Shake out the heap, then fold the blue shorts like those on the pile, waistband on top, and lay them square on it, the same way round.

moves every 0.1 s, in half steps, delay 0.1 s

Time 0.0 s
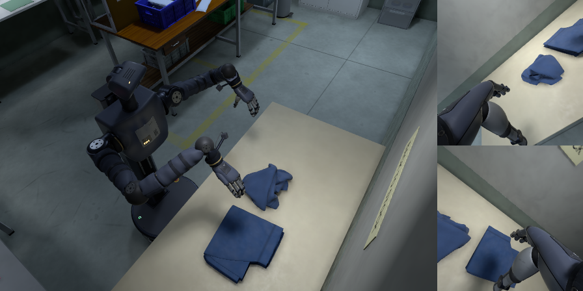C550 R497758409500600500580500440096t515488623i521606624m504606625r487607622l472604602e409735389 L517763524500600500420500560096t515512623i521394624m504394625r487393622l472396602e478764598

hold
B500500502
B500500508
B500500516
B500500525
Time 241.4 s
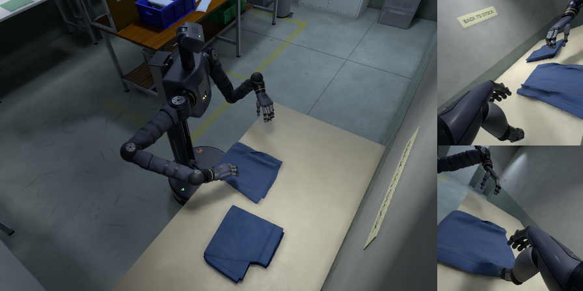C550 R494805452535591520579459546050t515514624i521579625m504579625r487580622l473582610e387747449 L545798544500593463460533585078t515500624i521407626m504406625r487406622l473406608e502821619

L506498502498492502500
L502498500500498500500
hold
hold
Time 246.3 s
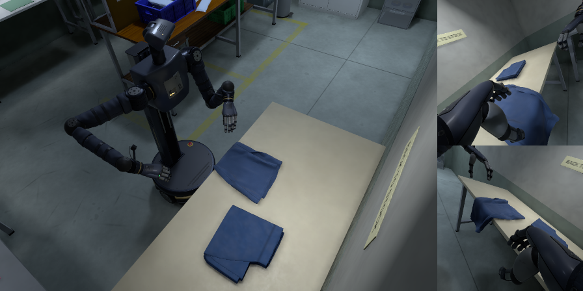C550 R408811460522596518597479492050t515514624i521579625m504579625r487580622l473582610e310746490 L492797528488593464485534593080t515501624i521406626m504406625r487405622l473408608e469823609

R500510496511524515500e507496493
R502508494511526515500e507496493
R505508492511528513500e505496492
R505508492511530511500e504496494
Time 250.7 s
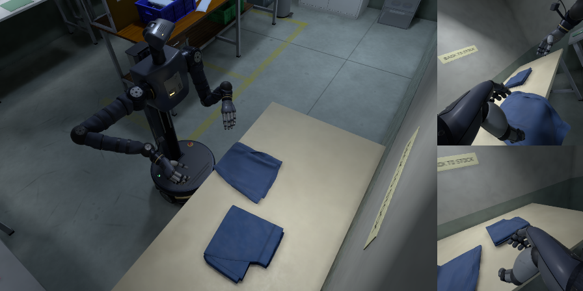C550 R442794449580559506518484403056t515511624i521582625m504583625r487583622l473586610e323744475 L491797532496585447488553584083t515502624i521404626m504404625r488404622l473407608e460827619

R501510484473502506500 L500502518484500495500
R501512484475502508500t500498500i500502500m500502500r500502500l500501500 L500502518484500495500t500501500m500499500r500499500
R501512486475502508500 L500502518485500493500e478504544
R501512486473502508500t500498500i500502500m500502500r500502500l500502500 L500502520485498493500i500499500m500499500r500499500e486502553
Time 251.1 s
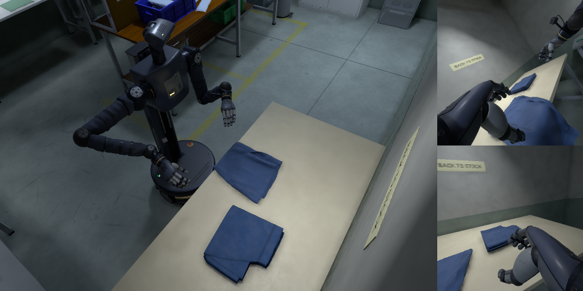C550 R443796445577563492518466408060t515509624i521584625m504584625r487585622l473587609e326746473 L492797535500578437491563577085t515503624i521404626m504404625r487403622l472403606e454828627

R501510488473502506500 L500502520485498493500e487500555
R503508490473502506500t500498500i500502500m500502500r500502500l500502500 L498502520483500493500t500501500m500499500r500499500l500499499e487496555
R501508492473502508500 L498502522482500495500e487494557
R500508494475502506500t500497500i500502500m500502500r500502500l500502499 L500502522484500495500m500499500r500499500e489492555
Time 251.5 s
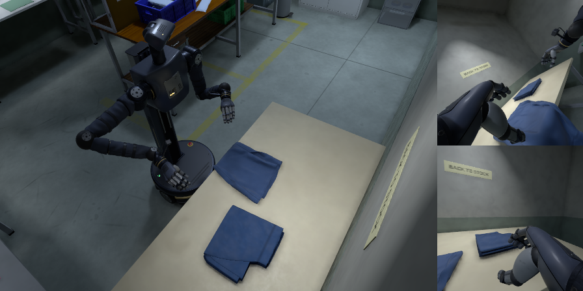C550 R443799442573564478519449416064t515507624i521586625m504586625r487587622l473589609e330748470 L492797539505569428494572569087t515504624i521402625m504403625r488402622l472404606e451828639

R500504500476500500500t500498500i500502500 L500502522485500493500e486490549
R501498506476496496500t500497500i500503500m500503500r500503500l500504499 L500504522485500493500i500499500m500499500r500499500l500496498e480490545
R501498512476494494500i500502500m500502500l499504499 L500504522485500493500e481490541
R501498514476494494500t500498500i500502500m500502500r500502500l499505499 L500502522485500493500t500501500i500499500e481488539
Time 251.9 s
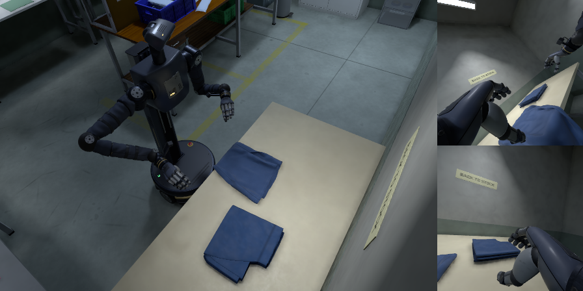C550 R443799441573560468520436426068t515505624i521589625m504588625r487589622l473588609e332750469 L492797543508561421497579561087t515504624i521402625m504402625r488401622l473405607e447826650

R501496514476494494500 L500502522484500495500e481488537
R503496516476494494500t500498500i500502500m500502500r500502500l500503499 L500504522484498495500m500499500r500499500e479490532
R502496518477494492500 L500504522485498493500e474492522
R502496518477494492500t500497500i500502500m500503500r500502500l500503499 L500502524485500493500t500501500i500499500m500499500l499496498e471494514
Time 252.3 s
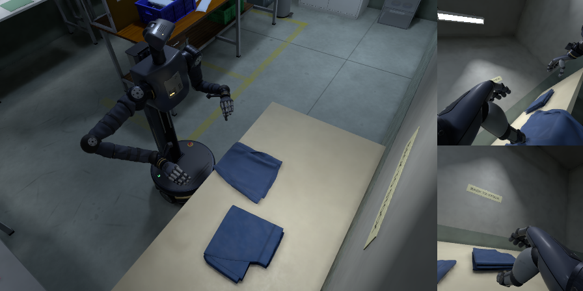C550 R443798445578548461520421442073t515503624i521591625m504591625r487592622l473592608e334752467 L492798549512549414502587550089t515505624i521401625m504401625r487401622l473404606e443824658

R502496518476494494500m500502500 L500502522484500495500e466496503
R502496518476494494500t500498500i500502500m500502500r500502500l500502499 L500504522484500495500m500499500r500499500e464498495
R500496520476494494500 L500502522483500493500e466498495
R502496522476494494500t500498500i500502500m500502500r500503500 L500502522483500493500i500499500m500499500e472498496
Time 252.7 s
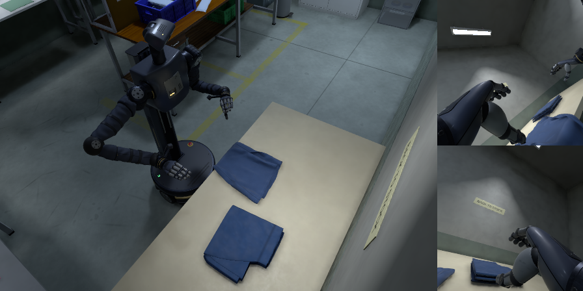C550 R444796449582537456518411458078t515500624i521593625m504593625r487594622l473594607e337754466 L492798554514537408506592538091t515506624i521400625m504400625r487400622l473402606e436823659

R502496520476494494500i500502500 L500504522485500493500e474498494
R502498520476494494500t500498500i500502500m500503500r500502500l499504499 L502504522485498493500t500501500m500499500r500499500e476500494
R502500520476494494500i500502500m500502500 L500502520485500493500e481500492
R500500522477492492500t501498500i500502500m500502500r500502500l499503498 L500502520485500493500m500499500l499496498e485500493
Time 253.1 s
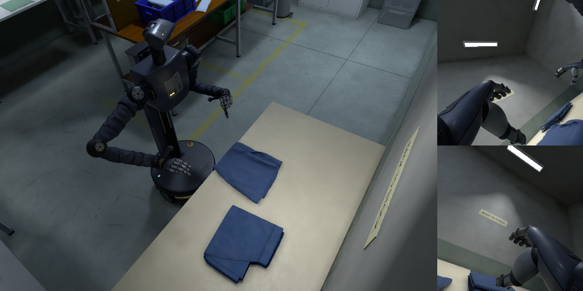C550 R444795454586525455515404476083t514498624i521595625m504596625r487596622l473596607e340757465 L492798559517524405511596527093t515507624i521399625m504399625r487399622l473402606e430822658

R498502528481488488500l500502499 L500502520485500493500e486498495
R495504534483484487500t500498500i500502500m500502500r501502500l500501500 L500504520484500495500t500501500i500499500m500499500r500499500e490500495
R493506542485482487500l500499501 L500504520484500495500e492500495
R490506545485482487500t500498500i500502500m500502500r500502500l500501500 L500502518485500493500e496502496
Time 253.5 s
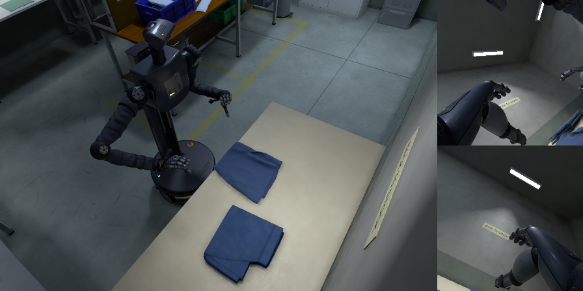C550 R444795461591510461508401492087t515496624i521598625m504598625r488598622l472598605e343760464 L492798563518512402516598515095t515508624i521398625m504398625r487398622l472400605e426822657

R490506549485482485500 L500502518485500493500e498502496
R490506551485482485500t500498500i500501500m500502500r500502500l500503499 L502502518485500493500m500499500r500499500l500498499e500502496
R488508551485482487500 L503502516485500493500e502502496
R488508553485482487500t500498500i500501500m500502500r500502500l500502499 L501502514485498493500t500501500i500499500m500499500r500499500l500498499e504502496
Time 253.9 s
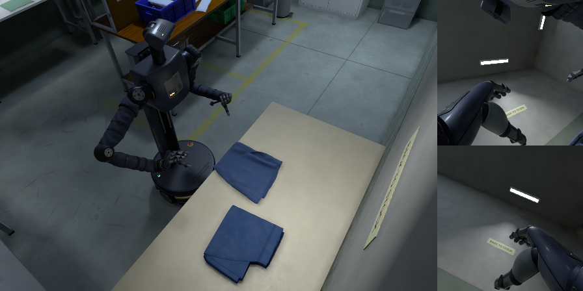C550 R442796471596498471499400503091t515494624i521600625m504599625r487600622l472599605e346764463 L493798567519501402521598505096t515509624i521398625m504398625r487398622l472400605e426822656

R488506553485482485500t500499500 L499504514485498493500e504502496
R488506551485482485500t500499500i500502500m500502500r500502500l500501499 L499504514482500495500m500499500r500499500e506502497
R490506549485482485500 L501502514482500495500e508504495
R490506545485482487500t500499500i500502500m500502500r500502500l500502499 L501502512485500493500t500501500i500499500m500499500l500499499e510504495
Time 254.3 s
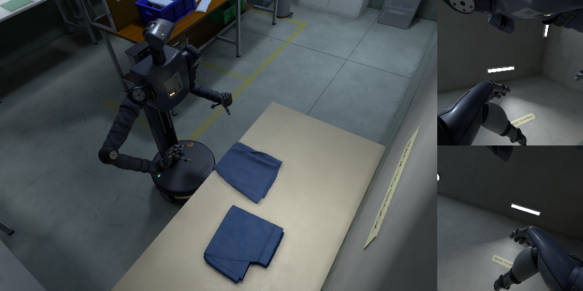C550 R439797484598483487485402514095t515492624i522602625m504602625r488602622l473600605e350769463 L493798571519485403526596491096t515509624i521397625m504397625r487396622l472398604e427823655

R491506541485482487500t500499500 L501502510485500493500e512504495
R491506537485482485500t500498500i499501500m500502500r500502499l499504498 L501502508485500493500m500499500r500499500e514504495
R493506532487482485500 L501504508485500493500e514504495
R496504524487484487500r500501500 L501504508487500493500e514504495
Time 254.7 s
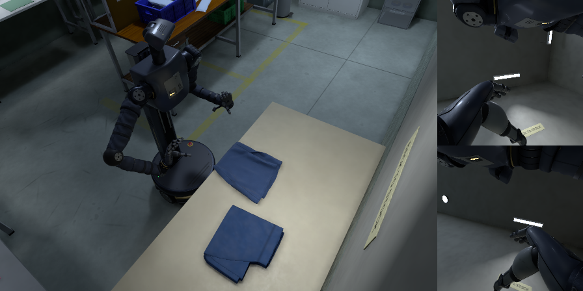C550 R436798493596473501473406522096t515490624i521603625m504603625r487604622l472602603e355773463 L493798573518474405531593481096t515510624i521396625m504396625r487396622l473400605e429824654

R499502512491490493500i500501500 L500500504492500495500e508502499
R500500504
hold
L500500500
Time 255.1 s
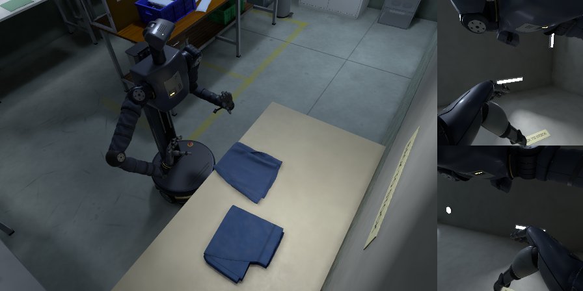C550 R436798497594468510466409525096t515489623i521603625m503604625r487605622l472603603e357774463 L493798574518468407534591475096t515510624i521396625m504396625r487395622l473400605e431824653

hold
R500504500 L500506500
R500512500e498516502 L500514500e500514500
R500522500e496526502 L500522500e500526500
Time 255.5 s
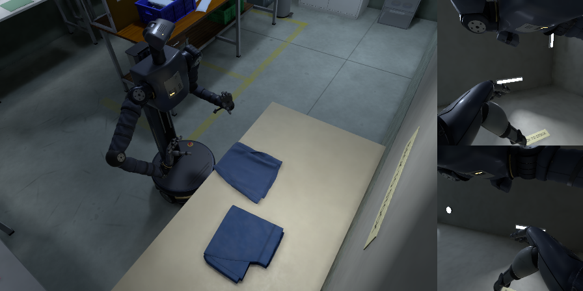C550 R436799497594468510466409525096t515489623i521603625m503604625r487605622l472603603e357774463 L493799574518468407534591475096t515510624i521396625m504396625r487395622l473400605e431824653

R500530500e498534500 L500530500e500534500
R500538500e500538500 L500536500e500538500
R500546500e504546500 L500544500e500542500
R500552500e506550500 L500552500e500542498
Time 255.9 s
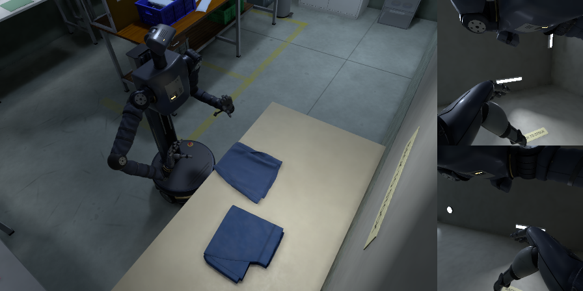C550 R436807497594468510466409525096t515489623i521603625m503604625r487605622l472603603e357781463 L493807574518468407534591475096t515510624i521396625m504396625r487395622l473400605e431831653

R502548500e504548502 L500550500e500542498
R500540500e500542500 L500542500e500540500
R500540500e500540500 L500540500e500540500
R500540500e500542500 L500540500e500540500
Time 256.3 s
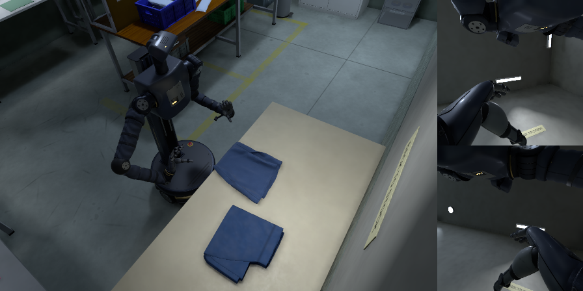C550 R436816497594468510466409525096t515489623i521603625m503604625r487605622l472603603e357791463 L493816574518468407534591475096t515510624i521396625m504396625r487395622l473400605e431841653

R500538500e500540500 L500538500e500540502
R500540500e500540500 L500538500e500540502
R500542500e502542500 L500542502e500540500
R500540500e500540500 L500542500e500540500
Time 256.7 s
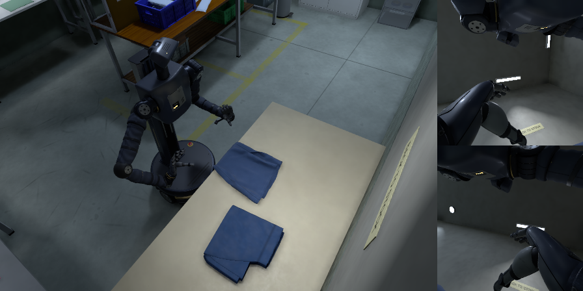C550 R436826497594468510466409525096t515489623i521603625m503604625r487605622l472603603e357800463 L493826574518468407534591475096t515510624i521396625m504396625r487395622l473400605e431849653

R500536500e498540500 L500538500e500540500
R500538500e500540500 L500538500e500540500
R500540500e500540500 L500538500e500540500
R500540500e502542500 L500540500e500540500
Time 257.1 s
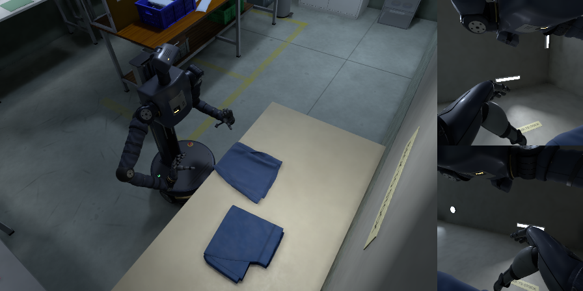C550 R436835497594468510466409525096t515489623i521603625m503604625r487605622l472603603e357809463 L493835574518468407534591475096t515510624i521396625m504396625r487395622l473400605e431858653

R500538500e500540500 L500540500e500540500
R500538500e500540500 L500540500e500540500
R500540500e500540500 L500540500e500540500
R500540500e500540500 L500538500e500540500
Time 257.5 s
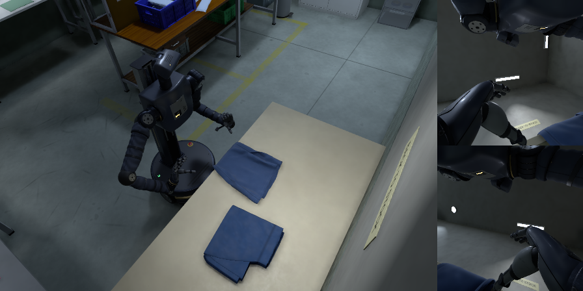C550 R436844497594468510466409525096t515489623i521603625m503604625r487605622l472603603e357818463 L493844574518468407534591475096t515510624i521396625m504396625r487395622l473400605e431867653

R500540500e500542500 L500540500e500540500
R500540500e500542500 L500540500e500540500
R500540502e500540500 L500538500e500540500
R500540502e500540500 L500540500e500540500
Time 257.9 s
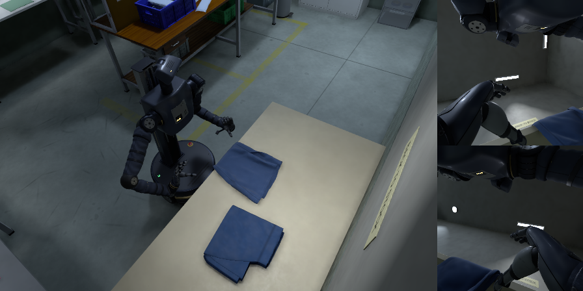C550 R436853497594468510466409525096t515489623i521603625m503604625r487605622l472603603e357827463 L493853574518468407534591475096t515510624i521396625m504396625r487395622l473400605e431876653

R500540500e500540500 L500542502e500540500
R500536500e498538500 L500536500e500540502
R500528500e494534500 L500528500e500540502
R500518500e496524500 L500520500e498530502
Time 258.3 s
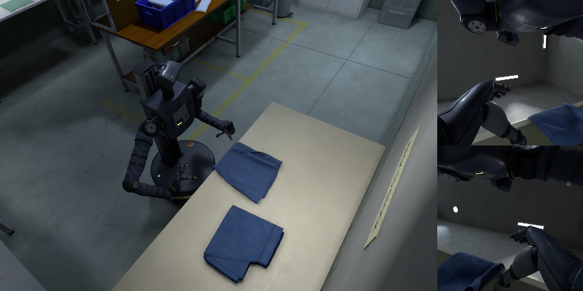C550 R436861497594468510466409525096t515489623i521603625m503604625r487605622l472603603e357836463 L493861574518468407534591475096t515510624i521396625m504396625r487395622l473400605e431885653

R500510500e500512500 L500510500e498514500
Le500502500
hold
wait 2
L500504496499494492500e511500507
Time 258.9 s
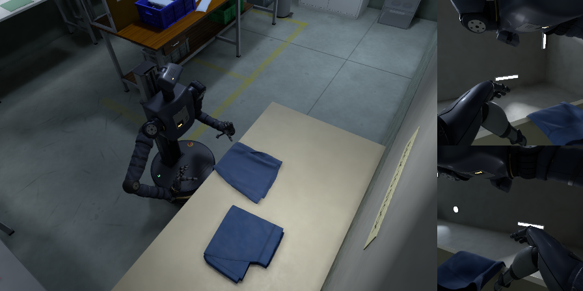C550 R436863497594468510466409525096t515489623i521603625m503604625r487605622l472603603e357839463 L493863574518468407534591475096t515510624i521396625m504396625r487395622l473400605e431889653

L499506490499490484500e523500512
R500500500 L499508486500490482500e527500512
L499508484500490482500e525500510
L500508482501490482500e518502500
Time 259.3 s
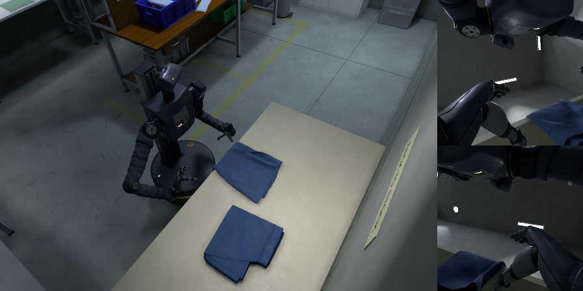C550 R436863497594468510466409525096t515489623i521603625m503604625r487605622l472603603e357839463 L493864572520465408544587477096t515510624i521396625m504396625r487395622l473400605e435889655

L500508482501488482500e511504491
L498510480500488482500e517504493
L498510476500490480500e524502498
L500512476502490480500e521502492
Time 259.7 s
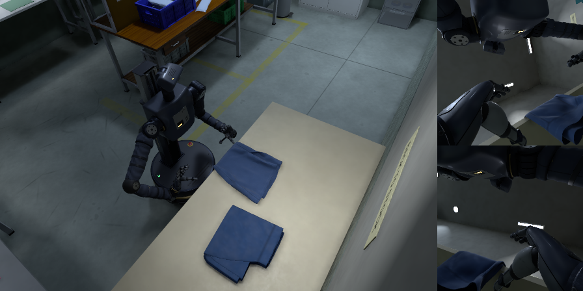C550 R436863497594468510466409525096t515489623i521603625m503604625r487605622l472603603e357839463 L493866568523462410558580481096t515510624i521396625m504396625r487395622l473400605e439890654

L498512476501490482500e511506483
L498512474500490482500e510506481
L498512472500490482500e517504489
L500512472501488482500e524502496
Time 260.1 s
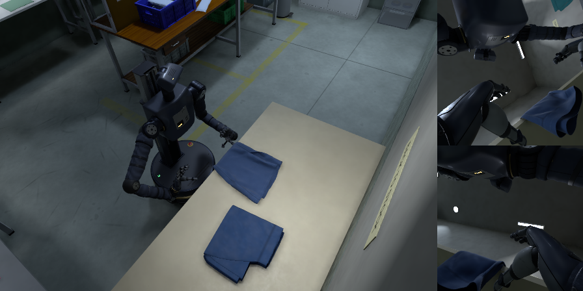C550 R436863497594468510466409525096t515489623i521603625m503604625r487605622l472603603e357839463 L492868562524459412570570486096t515510624i521396625m504396625r487395622l473400605e442891651

L500512472501488482500e519502492
L498512472501490482500
L498514472501490482500
L499514470500490480500e515504485
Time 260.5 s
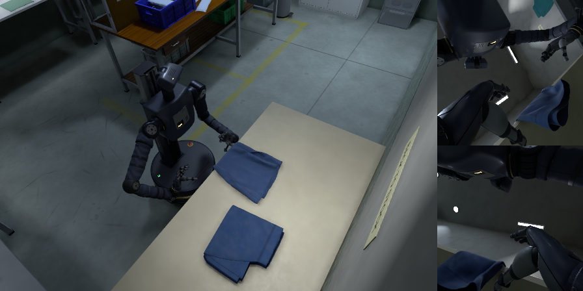C550 R436863497594468510466409525096t515489623i521603625m503604625r487605622l472603603e357839463 L492871556525456414580560493096t515510624i521396625m504396625r487395622l473400605e446891649

L498514472500490480500e525500494
L500512472501490482500e519500494
L498512472501488482500
L498510474500488482500
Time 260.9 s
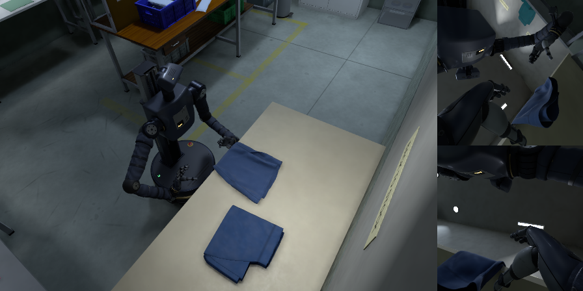C550 R436863497594468510466409525096t515489623i521603625m503604625r487605622l472603603e357839463 L492874549526452416588547500096t515510624i521396625m504396625r487395622l473400605e450892646

L498512474501490482500e515500491
L500512476501490482500e524498500
L500510478501490482500e518498498
L500510478501490482500
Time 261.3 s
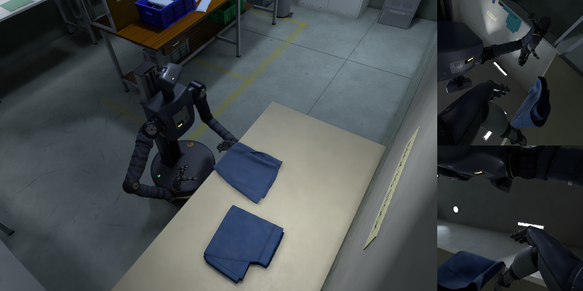C550 R436863497594468510466409525096t515489623i521603625m503604625r487605622l472603603e357839463 L492876544526449418594534508096t515510624i521396625m504396625r487395622l473400605e453892643

L500510480500488482500
L500508482500488482500
L499506484502490480500e512500499
L499506486502490480500e521496508
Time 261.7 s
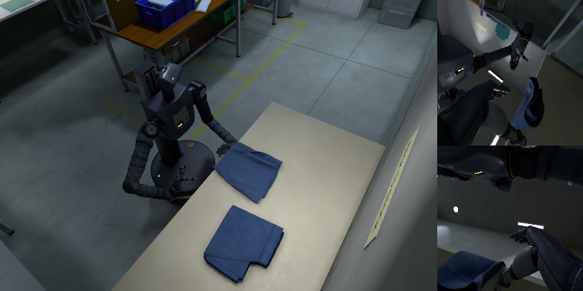C550 R436863497594468510466409525096t515489623i521603625m503604625r487605622l472603603e357839463 L492878539525445420596521516096t515510624i521396625m504396625r487395622l473400605e454892641

L501506490501490484500e514498505
L500504494501494490500e504500500
hold
hold
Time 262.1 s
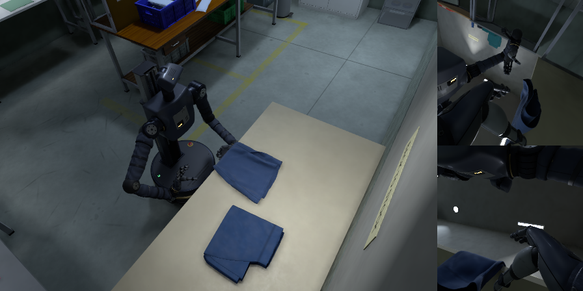C550 R436863497594468510466409525096t515489623i521603625m503604625r487605622l472603603e357839463 L492879537524443422597509523096t515510624i521396625m504396625r487395622l473400605e456892642

hold
L500496496
L503492490
L505488484
L506486480
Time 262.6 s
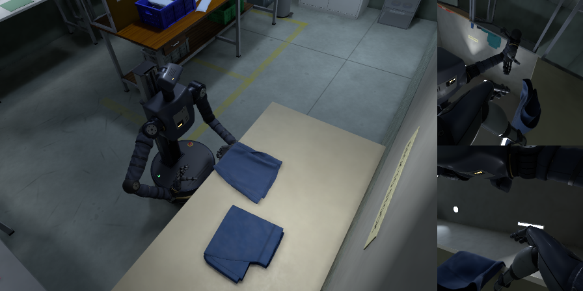C550 R436863497594468510466409525096t515489623i521603625m503604625r487605622l472603603e357839463 L492878536523443422597508523096t515510624i521396625m504396625r487395622l473400605e457892641

L506486478
L508484479
L508484477
L508482475e521496490
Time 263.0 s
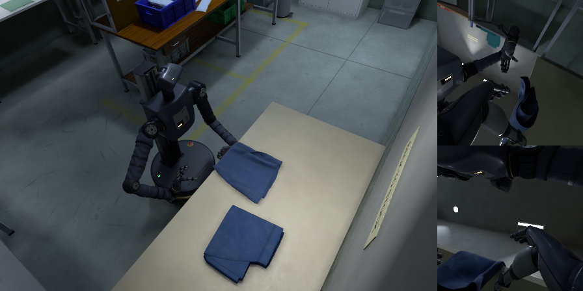C550 R436863497594468510466409525096t515489623i521603625m503604625r487605622l472603603e357839463 L493876532523443422597509523096t515510624i521396625m504396625r487395622l473400605e459892637

L506482476e528494496
L508484479e525494494
L508486481
L506486480
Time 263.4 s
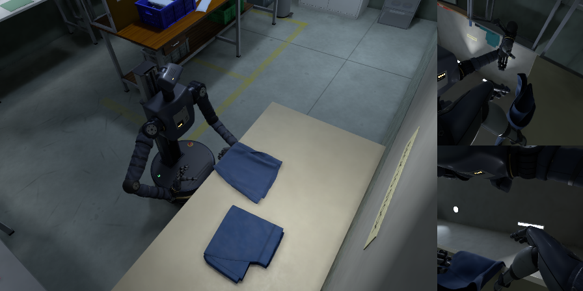C550 R436863497594468510466409525096t515489623i521603625m503604625r487605622l472603603e357839463 L495872526523443422597509523096t515510624i521396625m504396625r487395622l473400605e464891635

L503488484
L505490488
L502496494
L500500498
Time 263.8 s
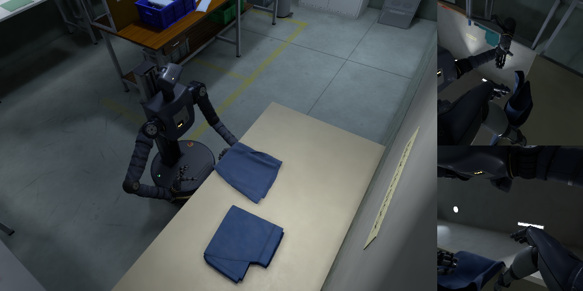C550 R436863497594468510466409525096t515489623i521603625m503604625r487605622l472603603e357839463 L496869522523443422597509523096t515510624i521396625m504396625r487395622l473400605e466891632

Lt500497501i500502501m500503500r500503500l499499499
Lt500493502i500504501m500501500
Lt500495501m500502500l499500500
Lm500504500r500504500
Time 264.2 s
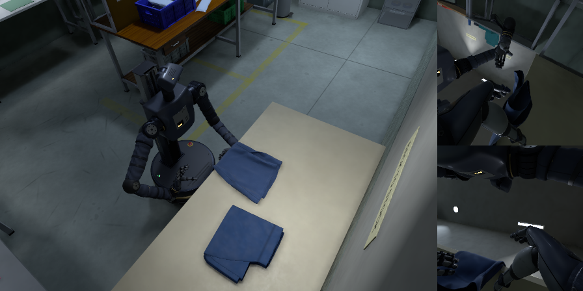C550 R436863497594468510466409525096t515489623i521603625m503604625r487605622l472603603e357839463 L496869522523443422597509523094t515508624i521399626m504397625r487398622l473402606e466891632

Li500498499
Li500497498
Li500496498
Li500496498
Lt500498500i500493498m500501500r500502500l499500500
Lt500490501i500497499m500503500l499500500
Lt500501500i500496499m500500499r500499500l500498499
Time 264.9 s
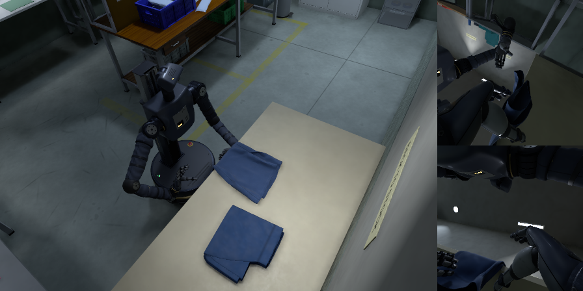C550 R436863497594468510466409525096t515489623i521603625m503604625r487605622l472603603e357839463 L496869522523443422597509523086t515504625i521404627m504401625r487402622l472403606e466891632

Li500497499m500499500
Lt500503499m500501500r500501500l500499499
hold
hold
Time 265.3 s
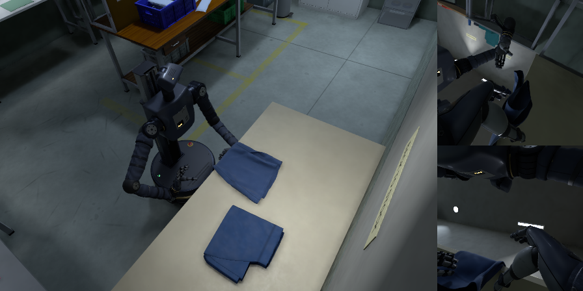C550 R436863497594468510466409525096t515489623i521603625m503604625r487605622l472603603e357839463 L496869522523443422597509523086t515504625i521404627m504402625r487402622l473404607e466891632

Li500495498m500501500
Lt500494501i500496499m500502500r500502500l499498499
Lt500499500i500495498m500501500r500501500l499496499
Li500497498
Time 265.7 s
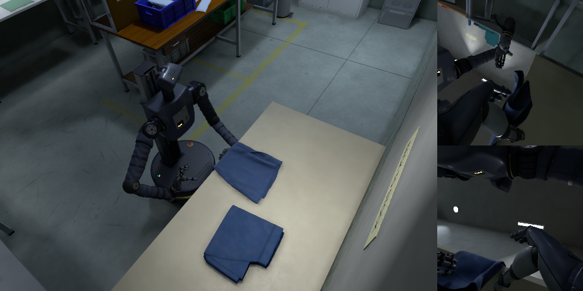C550 R436863497594468510466409525096t515489623i521603625m503604625r487605622l472603603e357839463 L496869522523443422597509523081t515500625i521403627m504405625r487404622l473408608e466891632

Lt500503499
hold
hold
Lt500497500i501500498m500502500r500502500l500501501
Lt500494501i501496499
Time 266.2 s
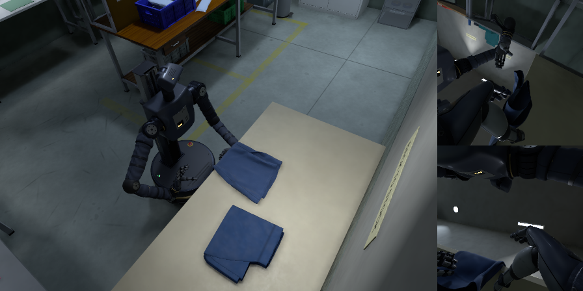C550 R436863497594468510466409525096t515489623i521603625m503604625r487605622l472603603e357839463 L496869522523443422597509523082t515502624i520405627m504405625r487404622l472403606e466891632

Lt501483501i500501500m500505500l501502501
Lt500499500i500501499m500501500r500501500
Lt500504499i500502499
hold
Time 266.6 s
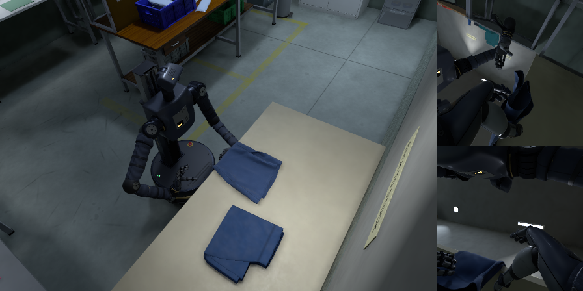C550 R436863497594468510466409525096t515489623i521603625m503604625r487605622l472603603e357839463 L496869522523443422597509523070t515491625i521404627m504409625r488406622l473406607e466891632

Lt500501499i500503499m500502500r500503500l500503501
Lt500498500i500504500
Li500505500
Lm500501500
Lt500497500i500504500m500504500r500503500l500502501
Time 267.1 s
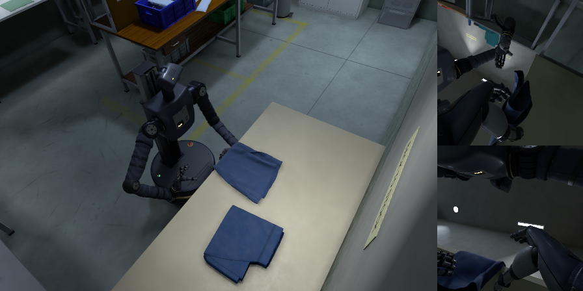C550 R436863497594468510466409525096t515489623i521603625m503604625r487605622l472603603e357839463 L496869522523443422597509523073t515496624i521408625m504410625r488409622l473408608e466891632

Lt500495500i500501500m500501500r500506500l500504501
Lt500488500i500505500m500503500r500506500l500505501
Lt500497500i500502500m500501500r500505500l500504500
Li500504500m500504500r500501500l500501500
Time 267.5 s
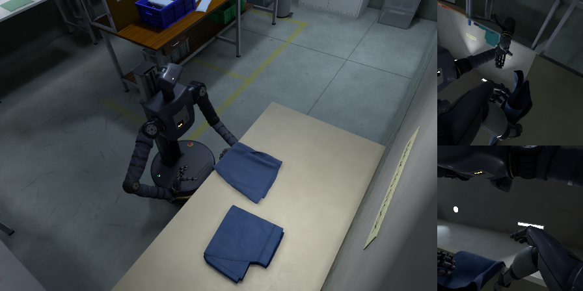C550 R436863497594468510466409525096t515489623i521603625m503604625r487605622l472603603e357839463 L496869522523443422597509523063t515490624i521412625m504412625r488414622l473413609e466891632

Lt500496500i500503500m500502500r500503500l500503500
Lt501486499i500507500m500504500
Lt501475496i500512499m500506499r500503500l500503500
Lt502471493i500516498m500510499r500504500l500504500
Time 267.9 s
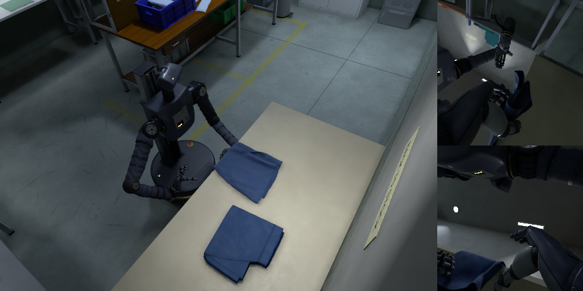C550 R436863497594468510466409525096t515489623i521603625m503604625r487605622l472603603e357839463 L496869522523443422597509523047t516480624i521419625m504416625r488418622l473417609e466891632

Lt501480495i500513498m500510499r500507500l500507500
Lt500494499i500507499m500508499r500509500l500509500
Lt499504503m500505500r500510500l500509500
Lt499506503i500500501m500503500l500506500
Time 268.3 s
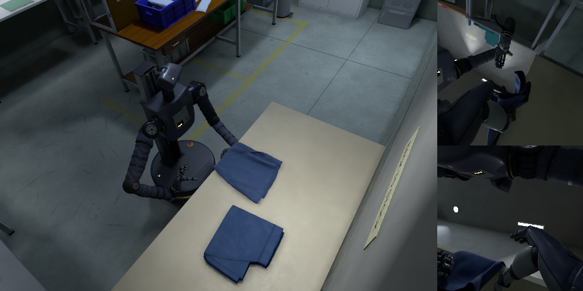C550 R436863497594468510466409525096t515489623i521603625m503604625r487605622l472603603e357839463 L496869522523443422597509523013t517458619i521433624m504427624r488425622l473424609e466891632

Lt499508503i500499501m500501501r500503500l500502500
Lt499512502i500496501m500500501r500498500l500498500
Lt499514502i500495501m500499501r500496500l500496500
hold
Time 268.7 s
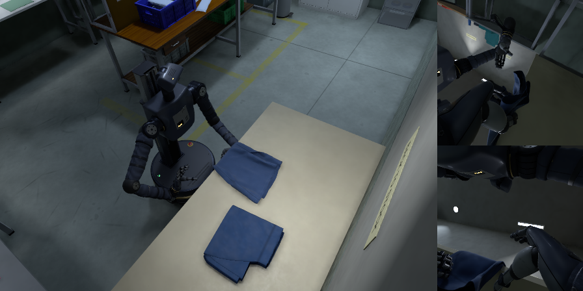C550 R436863497594468510466409525096t515489623i521603625m503604625r487605622l472603603e357839463 L496869522523443422597509523025t515470623i521431625m504429625r488430622l473428609e466891632

Lt500506501m500499500
Lt500500501i500502500m500502500r500502500l500502500
Lt501493500m500502500r500506500l500506500
Lt501486497i500506499m500503499
